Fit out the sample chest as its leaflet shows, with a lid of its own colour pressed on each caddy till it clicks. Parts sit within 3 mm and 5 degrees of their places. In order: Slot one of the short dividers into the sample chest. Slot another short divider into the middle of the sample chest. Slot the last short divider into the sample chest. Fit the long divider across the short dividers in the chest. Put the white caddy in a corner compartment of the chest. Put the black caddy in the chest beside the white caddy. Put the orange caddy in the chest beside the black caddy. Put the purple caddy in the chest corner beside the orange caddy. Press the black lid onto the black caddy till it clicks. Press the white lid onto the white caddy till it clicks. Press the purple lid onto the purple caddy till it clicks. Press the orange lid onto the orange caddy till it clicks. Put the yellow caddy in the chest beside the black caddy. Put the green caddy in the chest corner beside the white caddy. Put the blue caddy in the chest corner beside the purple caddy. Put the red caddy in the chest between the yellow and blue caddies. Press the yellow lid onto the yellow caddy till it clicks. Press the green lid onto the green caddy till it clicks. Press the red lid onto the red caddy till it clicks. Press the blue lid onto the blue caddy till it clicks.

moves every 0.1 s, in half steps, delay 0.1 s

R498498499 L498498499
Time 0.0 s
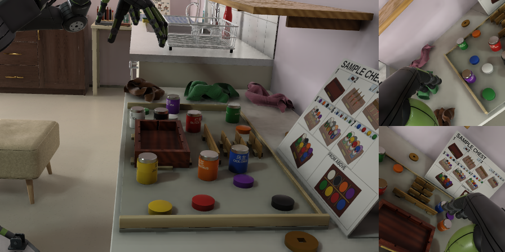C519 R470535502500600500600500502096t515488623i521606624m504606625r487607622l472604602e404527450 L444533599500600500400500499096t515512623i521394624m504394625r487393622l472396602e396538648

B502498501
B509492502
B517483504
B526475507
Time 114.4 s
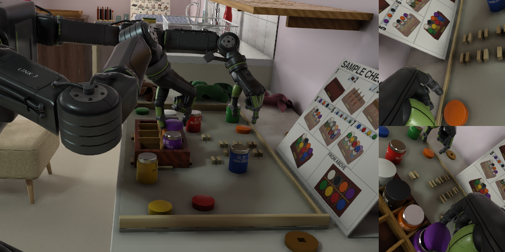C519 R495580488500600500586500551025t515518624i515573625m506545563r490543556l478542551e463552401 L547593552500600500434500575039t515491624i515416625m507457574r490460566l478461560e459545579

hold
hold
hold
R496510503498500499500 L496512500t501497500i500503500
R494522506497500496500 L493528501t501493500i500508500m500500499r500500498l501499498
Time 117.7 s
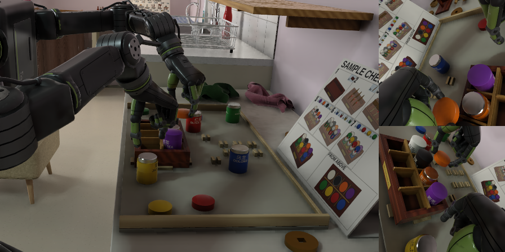C519 R482581463500600500565500576037t515511624i515583626m506543574r490541565l479539559e439548376 L498578507500600500423500563025t515481624i515426625m506455563r490458556l478458551e452533594

L468508474
L485512490
R499498502 L495504497497500501500
hold
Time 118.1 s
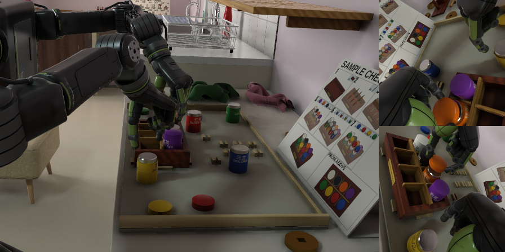C519 R481581461499600500563501578037t515511624i515583626m506543574r490540566l479539559e437547374 L493579501500600500421500562025t515481624i515426625m506455563r490458556l478458551e454532590

hold
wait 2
L498498504
L500498504
hold
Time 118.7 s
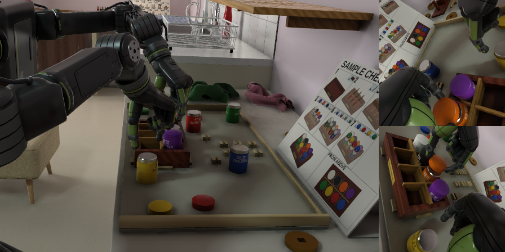C519 R481581461499600500563501578037t515511624i515583626m506543574r490540566l479539559e436547374 L493579501500600500421500562025t515481624i515426625m506455563r490458556l478458551e454532591

hold
hold
L497502501
L500506500
L501508498
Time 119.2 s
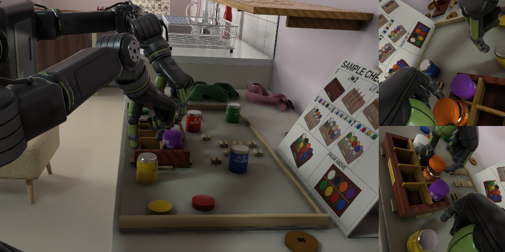C519 R481581461499600500563501578037t515511624i515583626m506543574r490540566l479539559e437547374 L493579501500600500421500562025t515481624i515426625m506455563r490458556l478458551e454533591

L501508498e502498496
L499510497
L498508499
L497508501
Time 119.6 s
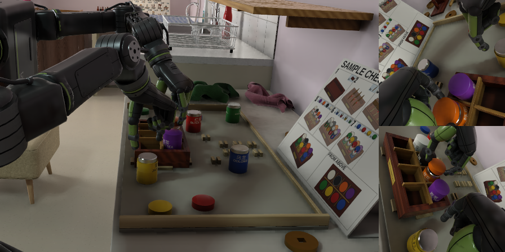C519 R481582461499600500563501578037t515511624i515583626m506543574r490540566l479539559e437547374 L493582501500600500421500562025t515481624i515426625m506455563r490458556l478458551e454533590

L498510504
L498510504
L497508501
L497510501
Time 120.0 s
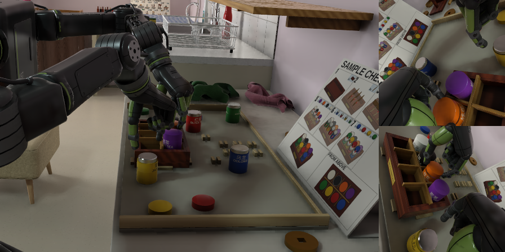C519 R481581461499600500563501578037t515511624i515583626m506543574r490540566l479539559e437547374 L493584501500600500421500562025t515481624i515426625m506455563r490458556l478458551e454534590

L497510501
hold
L499504502
hold
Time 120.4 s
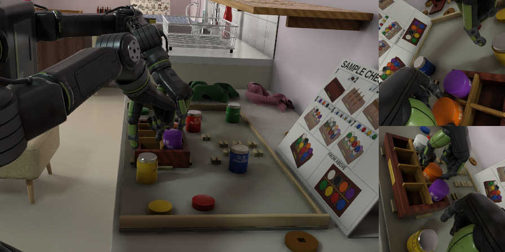C519 R481581461499600500563501578037t515511624i515583626m506543574r490540566l479539559e437547374 L493586500500600500421500562025t515481624i515426625m506455563r490458556l478458551e454535590

hold
R499510502 Lt500491499i501509499r500499500
R499524502501500498500 Lt500496500i500504500
R500534500 L498500504t500501500i500499500r500501500
R500538500 L498498504t500503500i500497500r500501500
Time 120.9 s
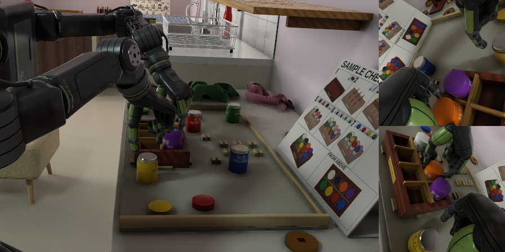C519 R481584461499600500563500578037t515511624i515583626m506543574r490540566l479539559e436548374 L493586500500600499421500562026t515482624i515426625m506455563r490458556l478458551e454536590

R499534502 L498482504t500504500i500495500
R497526501t500505500i500495500 L501462507t500506500i500494500m500501504r500500503l500502503
R497512501 L514446528501496498500t500504500m500502507r500501503l500501503
L531444553501492498500t500504500i500496500m500502507r500501507l501502506
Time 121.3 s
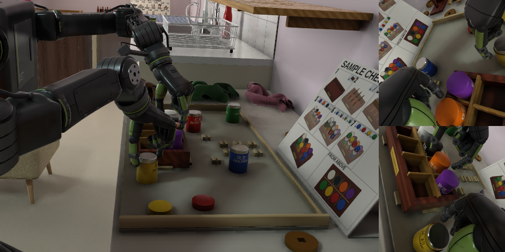C519 R482592461500600500563500578036t515512624i515582626m506543574r490540566l479539559e435551374 L494582501500600500421500562032t515486624i515421625m506456564r490459557l478458551e454534590

R498498504t500504500i500495500 L547468577500490500500t500502500m500500506l501500503
Ri500495500 L560492596500488500500m500499505l500500503e469500545
Rt500503500i500495500 L563506604500488500500r500500502l500500502e468504542
Rt500504500i500494500 L561506603500488500500r500500502
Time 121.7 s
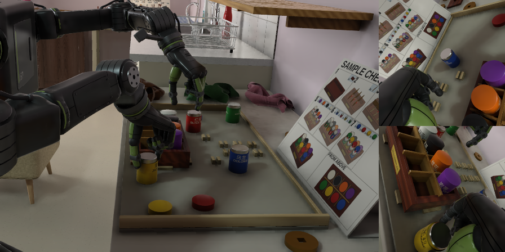C519 R482593461500600500563500578028t515517624i515575626m506543574r490540566l479539559e435551374 L504575517500600500417500556037t515489624i515418625m506457572r490460563l478460556e449531598

Rt500503500i500497500 L561508603500488500500r500500502
Rt501507499i501493498m500500498r500500498l500501499 L562508601501486498500l500500501
Rt501511498i501489497m500500497r500500497l501500497 L562508601501486498500
Rt501512498m500500497l501501497 L562506601500488500500
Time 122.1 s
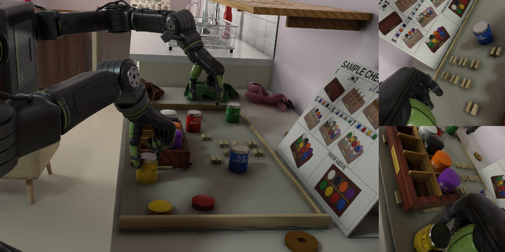C519 R482593461500600500563500578026t515517625i515573626m506543574r490540565l479539559e435551374 L518577539500600500412500547038t515489624i515418625m506457574r490460566l478460558e444534605

Rt501512498i501489498m500500497r500500497 L562508601500488500500l501501501e499506502
Rm500500497r500500497l501501498 L562508601501486498500e505504496
Rt500512498m500500497l500500498 L557506594503488499500e511506488
Rm500500497r500500497l500500498 L547506582503490499500e518508483
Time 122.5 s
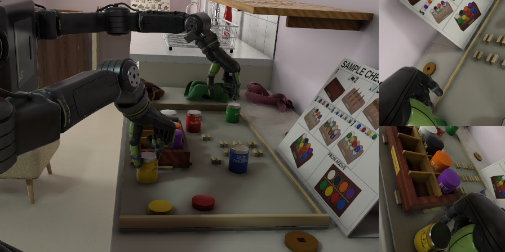C519 R482592461500600500563500578025t515518624i515573625m506544570r490540562l479540556e434550374 L531579559500600500408500540038t515489624i515418625m506457574r490460566l478461559e443536605

L536502560501492498500e512506486
Ri501488498m500500497r500501497l500501498 L524500540501494498500
L510500519
Rm500500497r500501498l500501498
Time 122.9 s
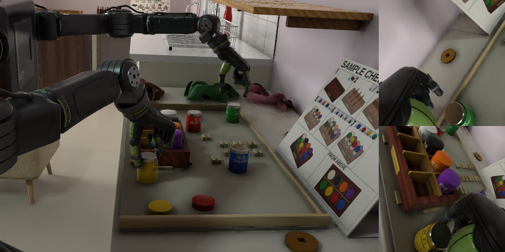C519 R482592462500600500563500578025t515518624i515573625m506544566r490540559l479540553e434550373 L541580575500600500406500533038t515489624i515418625m506457574r490460566l479461560e446537602

hold
hold
Rm500501499r500501499l500501499
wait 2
Rr499501499 L498496499
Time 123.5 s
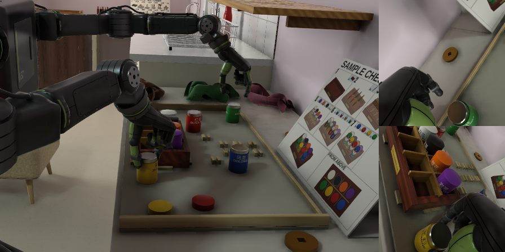C519 R482593461500600500563500578025t515518624i515573625m506545563r490542556l478542551e434550373 L541580576500600501406500533038t515489624i515418625m506457574r490460566l479461560e446537602

hold
hold
hold
R497480501
R497460505
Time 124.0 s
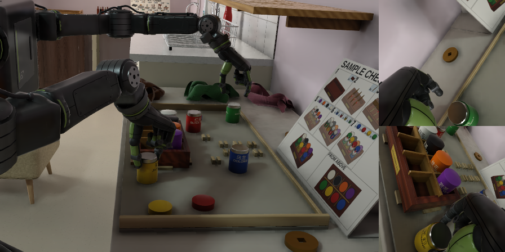C519 R482592461500600500563500578025t515518624i515573625m506545563r489543556l478542551e434550373 L542580576500600501405500533038t515489624i515418625m506457574r490460566l479461560e446537602

R498436517
R497420530
R496424559
R493438585500502500500
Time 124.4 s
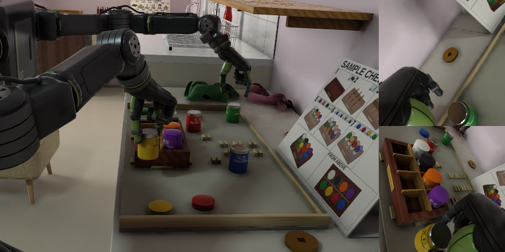C519 R482578466500600500563500578025t515518624i515573625m506545563r489543556l478542551e440548376 L541580576500600501406500533038t515489624i515418625m506457574r490460566l479461560e446537602

R492458604
R492478613
R492488613e580490606
R490490612500502500500
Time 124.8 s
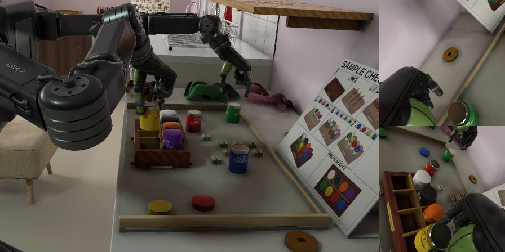C519 R480571489500600500563500577025t515518624i515573625m506545563r489543556l478542551e460547395 L542580576500600501405500533038t515489624i515418625m506457574r490460566l479461560e446537602

R489490601
R492492587 L498496499
R494504558
R496516529
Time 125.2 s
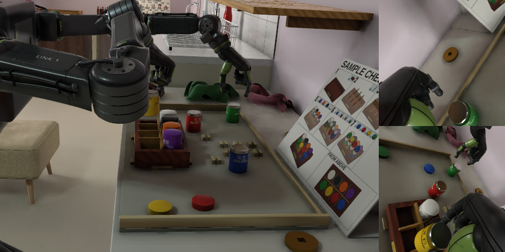C519 R479569511500600500564501577025t515518624i515573625m506545563r489543556l478542551e472544417 L542580576500600500406500533038t515489624i515418625m506457574r490460566l479461560e446537602

R497514510
hold
hold
hold
hold
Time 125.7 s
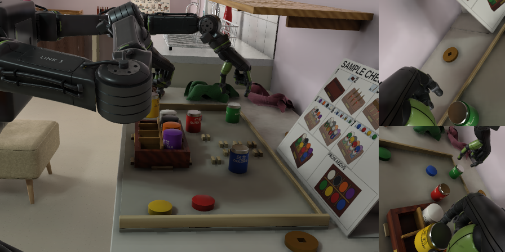C519 R479572513500600500564500577025t515518624i515573625m506545563r489543556l478542551e473546421 L542580576500600500406500533038t515489624i515418625m506457574r490460566l479461560e446537602

hold
hold
R497496496
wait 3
R499516497 L498508495
R498534495501500503500 L498522492
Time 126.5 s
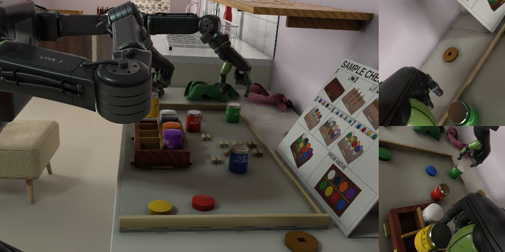C519 R479572513500600500564500577025t515518624i515573625m506545563r489543556l478542551e473546421 L542580576500600500405500533038t515489624i515418625m506457574r490460566l479461560e446537602

R498544495 L498536492
R499546497 L498540495
R498546499 L497534496497500501500
R498542499 L496524498t500495500i500505500
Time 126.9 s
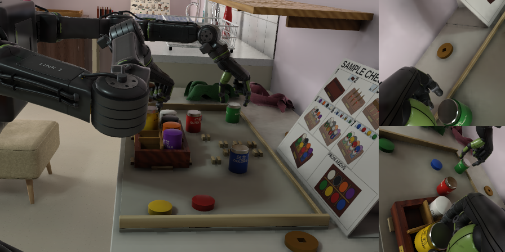C519 R479581513498600500564501577025t515518624i515573625m506545563r489543556l478542551e472551419 L542588575500600501405500533038t515489624i515418625m506457574r490460566l479461560e446541602

R496532498 L496512498
R497520496 L498502499t500495500i500505500
R499510497 Lt500496500i500505500
Lt500497500i500505500
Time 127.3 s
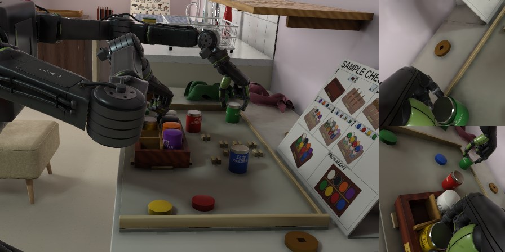C519 R479589513498600500564501577025t515518624i515573625m506545563r489543556l478542551e471556418 L542591575500600499405500533030t515485624i515423625m506457574r490460566l479461560e446543602

Lt500497500i500505500
Lt500501500i501500500
Lt501497500i501504500
Lt501492499i501508499m500500497r500500497l500500498
Lt501488499i501512498l501500497
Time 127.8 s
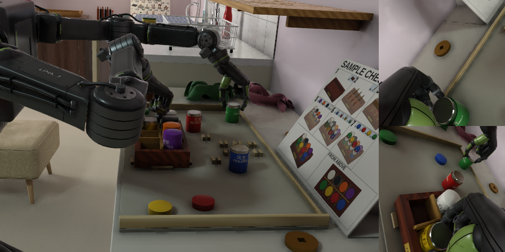C519 R479589513498600500564501577025t515518624i515573625m506545563r489543556l478542551e471556418 L542591575500600499405500533028t515484624i515425625m507457574r490460566l479461560e446543602

Lm500500497r500500497
Lt500488498i501512497m500500497r500500497l501499497
Li501512498m500500497r500500497
L497498496m500500497l500500498
